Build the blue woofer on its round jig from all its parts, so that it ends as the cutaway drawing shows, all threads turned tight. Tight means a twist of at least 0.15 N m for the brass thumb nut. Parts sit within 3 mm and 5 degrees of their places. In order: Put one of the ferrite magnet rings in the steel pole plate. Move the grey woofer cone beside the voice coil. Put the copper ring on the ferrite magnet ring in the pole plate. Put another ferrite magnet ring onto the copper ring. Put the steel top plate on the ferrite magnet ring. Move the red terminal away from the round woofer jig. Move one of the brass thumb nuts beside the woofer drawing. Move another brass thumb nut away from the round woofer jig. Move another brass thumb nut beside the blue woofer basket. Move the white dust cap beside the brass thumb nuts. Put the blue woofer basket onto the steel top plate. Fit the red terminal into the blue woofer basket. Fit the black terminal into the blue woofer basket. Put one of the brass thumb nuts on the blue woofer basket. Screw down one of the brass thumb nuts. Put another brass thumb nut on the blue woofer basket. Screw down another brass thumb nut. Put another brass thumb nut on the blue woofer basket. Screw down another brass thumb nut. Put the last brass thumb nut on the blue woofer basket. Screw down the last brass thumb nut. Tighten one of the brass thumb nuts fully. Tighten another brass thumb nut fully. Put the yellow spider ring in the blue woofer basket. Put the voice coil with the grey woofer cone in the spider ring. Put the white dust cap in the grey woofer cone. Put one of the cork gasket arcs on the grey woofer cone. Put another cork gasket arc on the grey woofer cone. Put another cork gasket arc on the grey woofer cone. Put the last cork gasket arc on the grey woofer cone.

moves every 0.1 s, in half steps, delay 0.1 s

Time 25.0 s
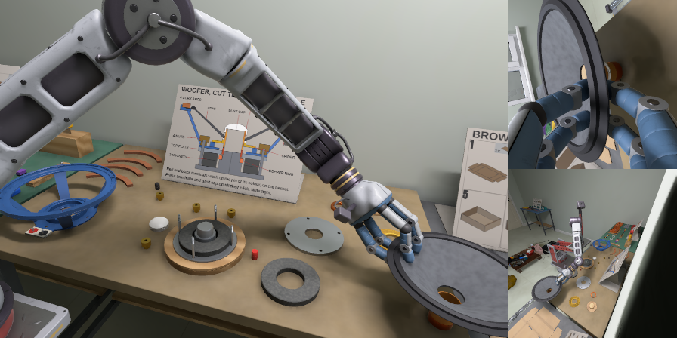C527 R574596361562554444456584532000t518495646i518507646m482506646r482493646e465506365

R500520500
R500524500
R500526500
R500520500
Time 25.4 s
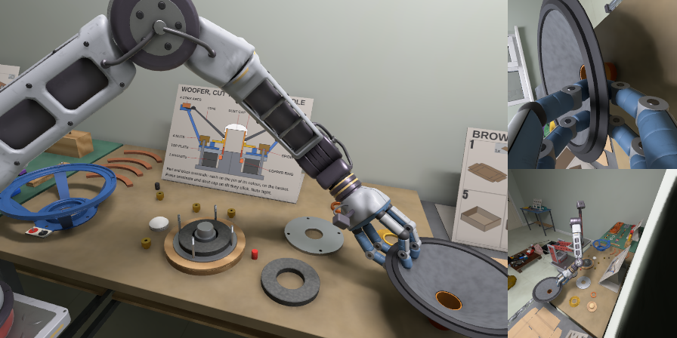C527 R574600361562554444456584532000t518495646i518507646m482506646r482493646e467508366

R500514500
R500508500
hold
hold
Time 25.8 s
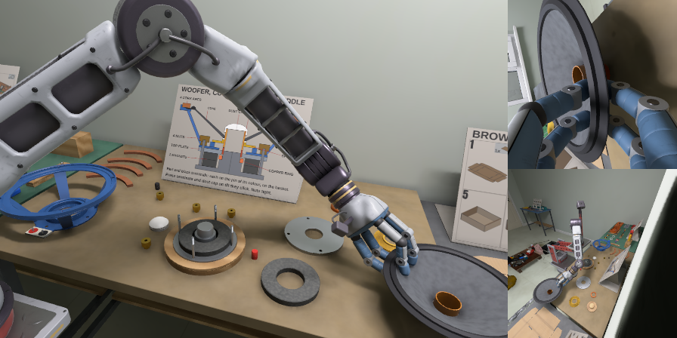C527 R574603361563554444456584532000t518495646i518507646m482506646r482493646e468510366

hold
Rt500515492i500476487m500477487r500523487
Rt500503499i500495498m500496498r500504498
Rt500499500i500501500m500501500r500499500
hold
Rt500500499
Rt500500499i500500499m500500499r500500499
Rt500497499i500503499m500503499r500497499
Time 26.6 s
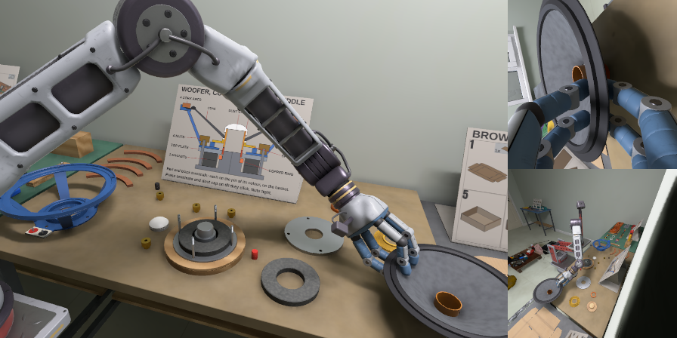C527 R574603361563554444456584532001t518493646i518510646m482508647r482491646e468510366

Rt500491500i500508500m500509500r500492500
Rt500488500i500512500m500512500r500488500
Rt500488501i500512501m500513501r500488501
Rt500489501i500511501m500512501r500488501
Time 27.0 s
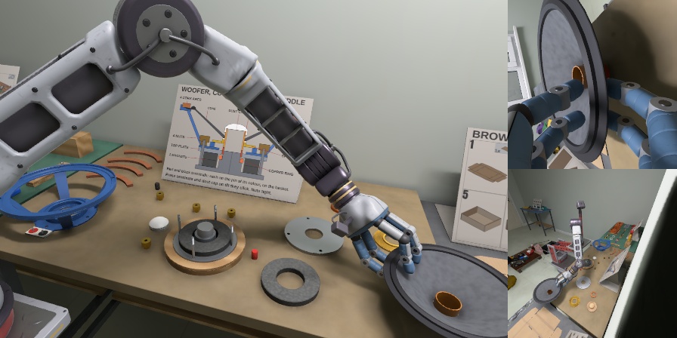C527 R574603361563554444456584532020t518482646i518519646m482517646r482482646e468510366

Rr500493500
Ri500503500r500496500
Ri500501500
R498498503t500499500
R487490510
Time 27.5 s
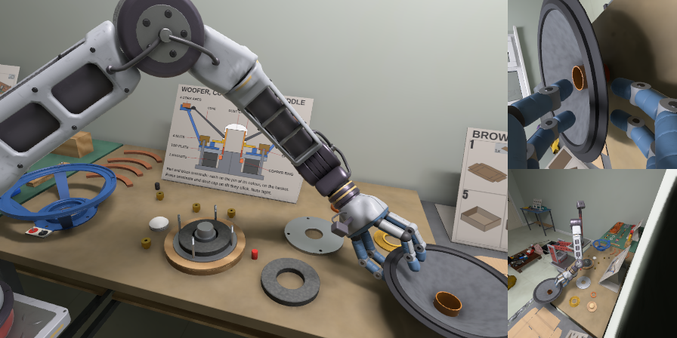C527 R574603361563554444456584532037t518474647i518527647m482527647r482473646e468510366

R475478524
R462466534
R459462544504500505500
R464462558514500515500
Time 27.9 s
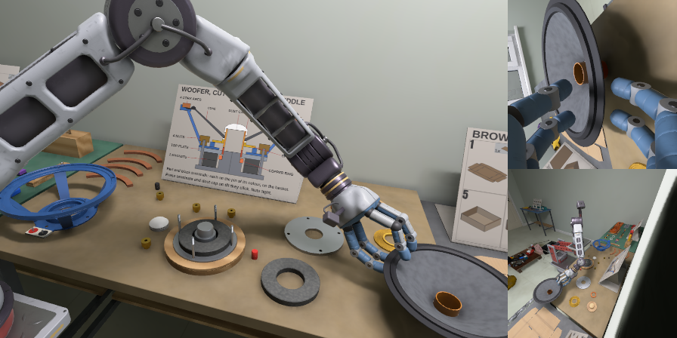C527 R569599365563554444456584532038t518473647i518527647m482527647r482473646e464506368

R472468571524502528500
R479476584536502539500
R484484595544500548500
R487490605549500554500
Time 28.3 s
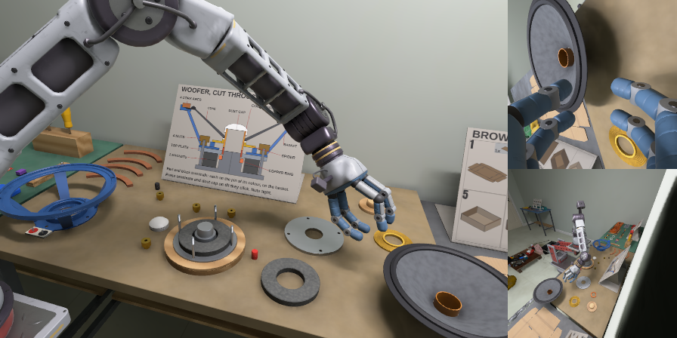C527 R562593379551572453443569544038t518473647i518527647m482527647r482473646e459501369

R487498608553500557500
R488508603552498554500
R490508590547498548500
R493510567534498535500
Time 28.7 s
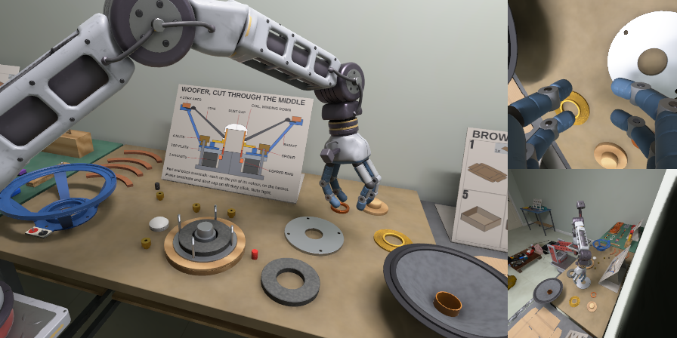C527 R558593401518597483424525561038t518473647i518527647m482527647r482473646e465509370

R496508539520500523500
R498506516512500511500
hold
R500500500502500501500
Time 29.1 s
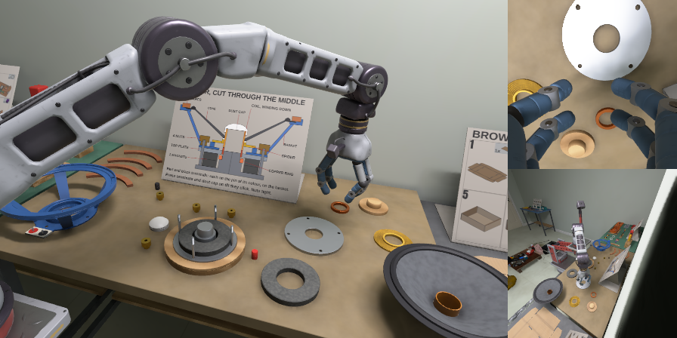C527 R556595412500600499422500562038t518473647i518527647m482527647r482473646e472519371

hold
hold
B500498500
B500489500
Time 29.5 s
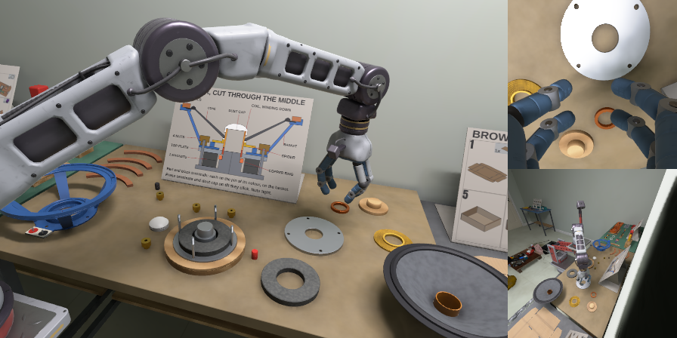C527 R556595412500600500422500562038t518473647i518527647m482527647r482473646e472519371

B500475500
B500463500
B500462500
B500473500
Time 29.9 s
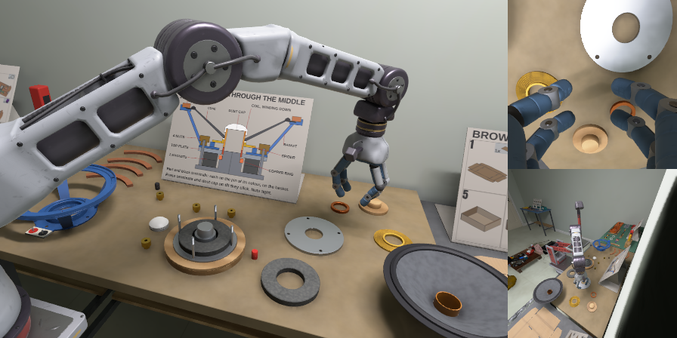C527 R566595409500600500422500562038t518473647i518527647m482527647r482473646e480519369

hold
hold
hold
hold
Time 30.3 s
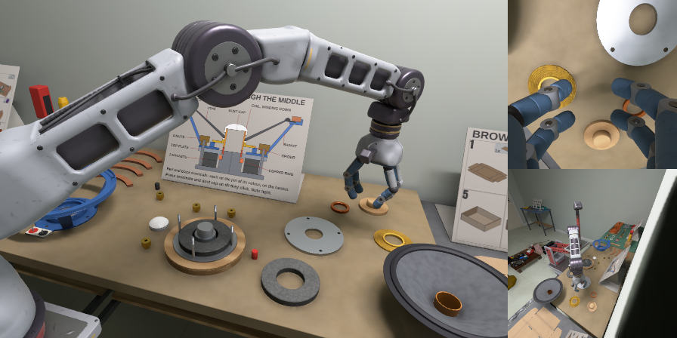C527 R571595408500600500422500562038t518473647i518527647m482527647r482473646e487519367

hold
hold
R499504512500502500500t500498500i500503500m500502500r500497500
R495512526t500494500i500506500m500506500r500494500
R490524550500506500500t500491500i500509500m500509500r500491500
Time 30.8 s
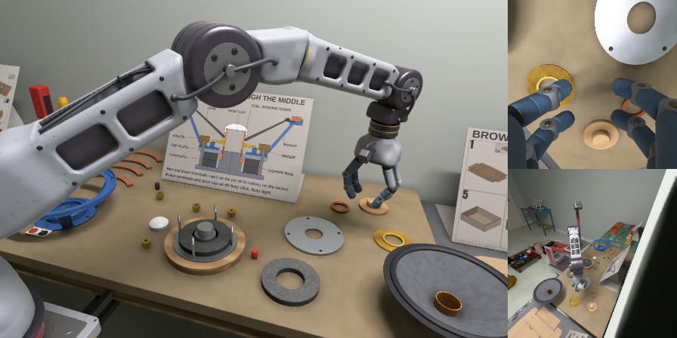C527 R571595409500600500422500563040t518472647i518528647m482528647r482472646e487520367

R490534567500508500500t500491500i500510500m500510500r500490500
R486546582500510500500t500494500r500493500
R485550586500510500500
R485552581500510500500
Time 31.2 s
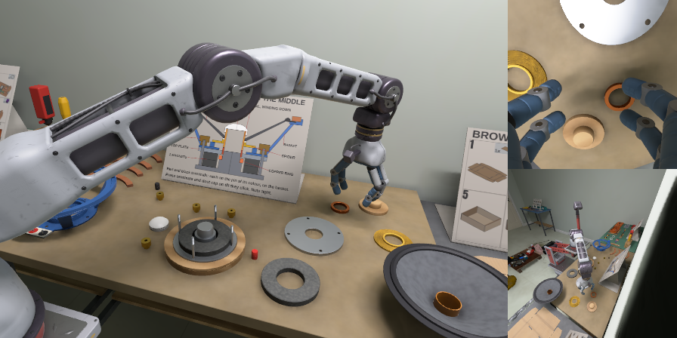C527 R568603424500600500426500567060t518462647i518538647m482538647r482462646e487528375

R487552570500508500500
R492542544501506498500
R496532522
R500514503
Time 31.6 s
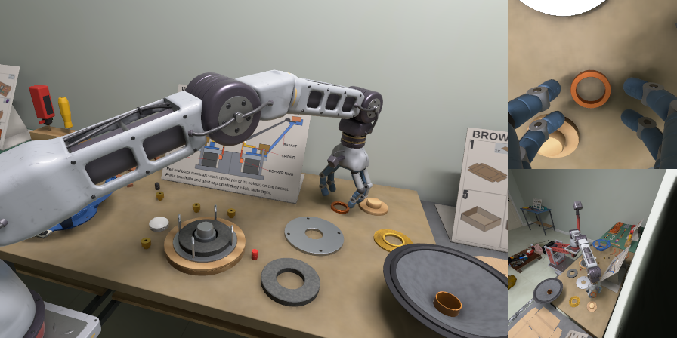C527 R565612436500600500430500571061t518461647i518539647m482539647r482461646e488541383

R502508501500500500500
hold
hold
R500510497
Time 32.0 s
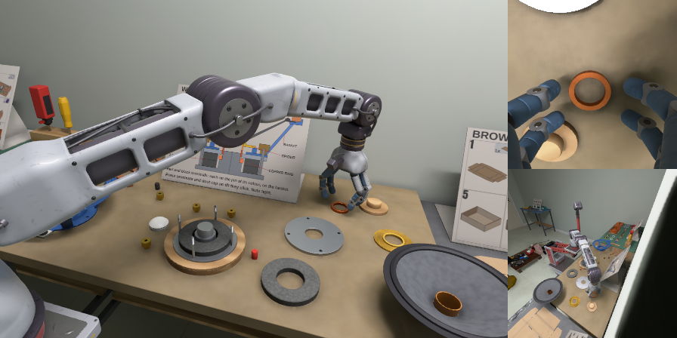C527 R566614436500600500430500571061t518461647i518539647m482539647r482461646e488542384

R500524497
R501528496
R501522498
R501512498
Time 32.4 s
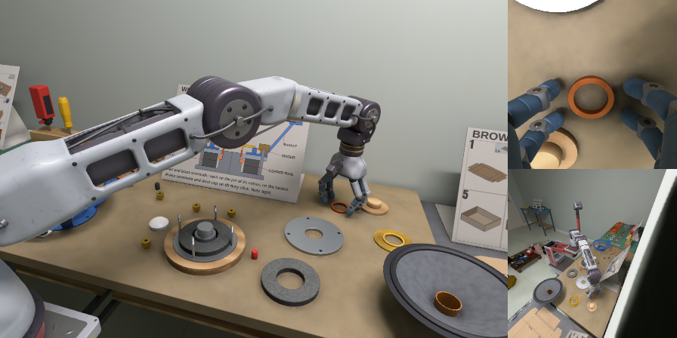C527 R566618436500600500430500571061t518461647i518539647m482539647r482461646e488542384

hold
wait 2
Rt500504500i500496500m500496500r500503500
Rt500505500i500495500m500495500r500505500
Rt500505500i500495500
